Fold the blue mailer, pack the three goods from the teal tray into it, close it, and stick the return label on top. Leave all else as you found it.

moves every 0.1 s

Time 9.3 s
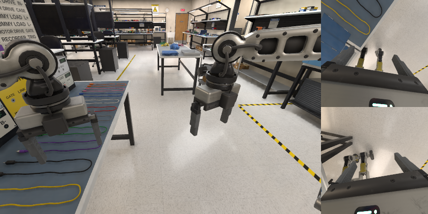C530 R535565332500600500588500548110e600504300 L445567311500600500588500548110e399523257 E472530

B499500517
B500500526
B501500535
R499500500 L499500499 B501500543
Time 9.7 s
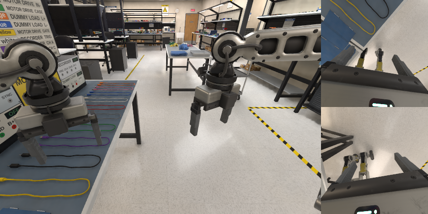C530 R535565332500600500588500548110e598504301 L445567311500600500588500548110e398523256 E472530

B501500551
L499500500 B500500558
B500500565
B500500570
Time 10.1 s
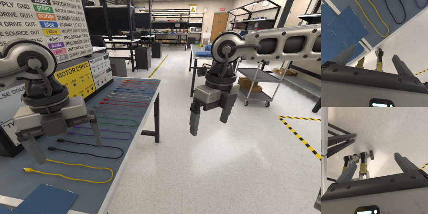C530 R535565333500600500588500548110e599504300 L445567311500600500588500548110e398523257 E472530

R499500500 B500500575
B500500578
B500500580
B500500581
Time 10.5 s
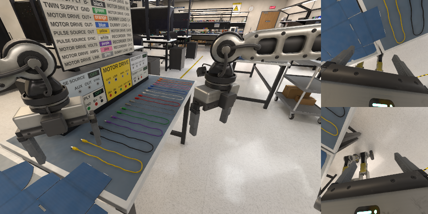C530 R535565333500600500588500548110e599503300 L445567311500600500588500548110e398523257 E472530

B500500581
L499500499 B500500580
B500500578
L500500500 B500500575
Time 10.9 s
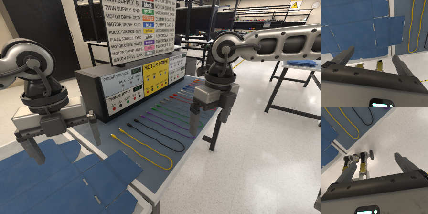C530 R535565333500600500588500548110e599503300 L445567311500600500588500548110e398523257 E472530

B500500571
B500500566
B500500560
B500500553
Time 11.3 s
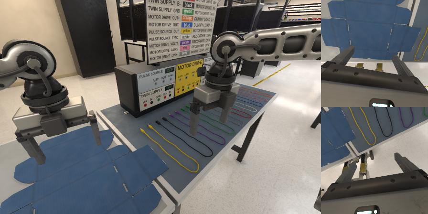C530 R535565333500600500588500548110e597503302 L445567311500600500588500548110e397523255 E472530

L501500500 B500500545
R501500500 B500500537
B500500528
B500500519
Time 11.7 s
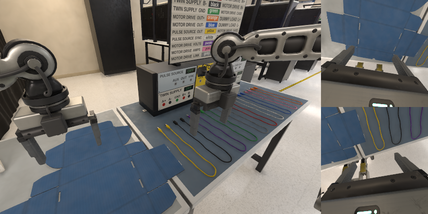C530 R535565333500600500588500548110e599504300 L445567311500600500588500548110e398523257 E472530

R501500500 B500500510
L501500501
hold
hold
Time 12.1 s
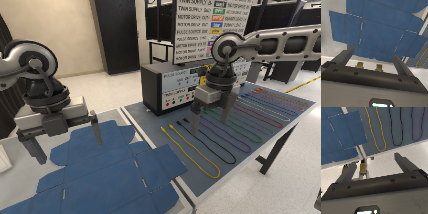C530 R535565333500600500588500548110e599504300 L445567311500600500588500548110e398523258 E472530

hold
E503502
E521515
E551536
E579556
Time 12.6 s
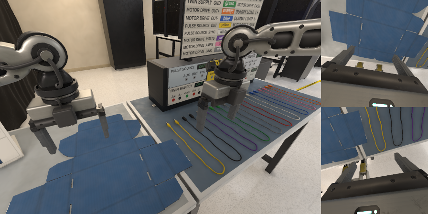C533 R543564330500600500591500541110e605503292 L452566316500600500591500541110e401522266 E476534

E593566
E585560
E558541
hold
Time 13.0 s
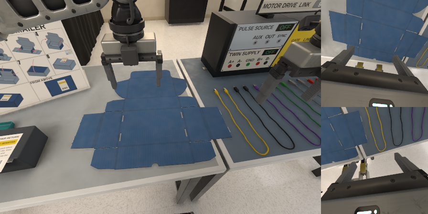C548 R576559310500600500600500506110e620498254 L485561329500600500600500506110e420517301 E497548

hold
hold
hold
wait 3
L501500499
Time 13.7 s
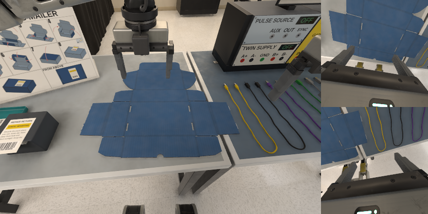C549 R579558307500600500600500502110e621497249 L489561330500600500600500502110e423516304 E499550

L503501498499498498500
L507501495497497495500
L510502492496495492500e496501499
L514502489494492490500e494500498
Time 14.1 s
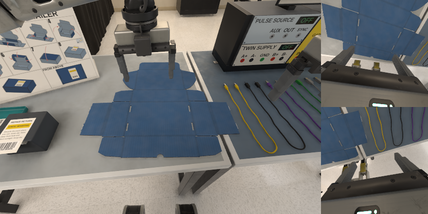C549 R579558307500600500600500502110e621497249 L492561328507600496600493507110e422517304 E499550

L518500487492490488500e493502498
L522498484490488486500e492504498
L524495482487485484500e492504498
L526492480484483482500e490504497
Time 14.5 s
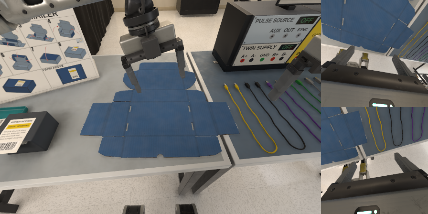C549 R579558308500600500600500502110e621497249 L501560322529595485593476527110e419518303 E499550

L528487480481480481500e487506496
L529481481477477480500e487508496
L530474482473475480500e486507495
L528469486469473480500e487507495
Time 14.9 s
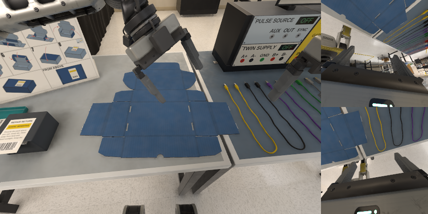C549 R579559307500600500600500502110e621497249 L514552313561574472569468565110e414521302 E499550

L525463492465472480500e486506494
L521459499460471480500e484509493
L516457507456470481500e485510493
L510457517452470482500e484510492
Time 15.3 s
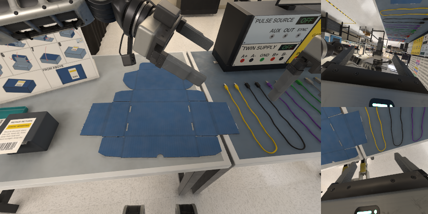C549 R579558308500600500600500502110e621497249 L523535312590535474527503596110e408524299 E499550

L502460526449470482500e484509491
L495466535446470482500e484507490
L487475543443470482500
L479486548442470482500
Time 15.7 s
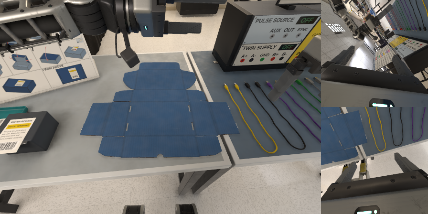C549 R579558307500600500600500502110e621497249 L521520327600499506497573569110e401526295 E499550

L471499550441471482500
L465514548441471482500
L460528544441471482500
L456540537442470482500
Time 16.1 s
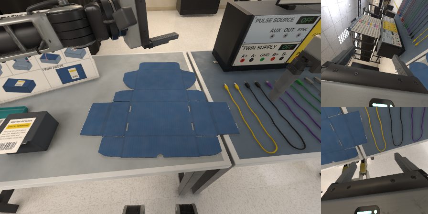C549 R579558308500600500600500502110e621497249 L507525347586499551509599486110e394529289 E499550

L453550527444469484500
L452557514446469485500
L452562501449469487500e488503487
L453563489452468490500
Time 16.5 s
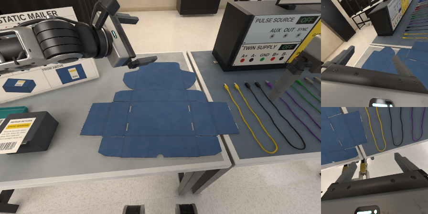C549 R579558307500600500600500502110e621498249 L489546354563529572544562435110e388532283 E499550

L454561478455469492500
L457557468457470495500
L459551461460471498500
L463544456464472500500
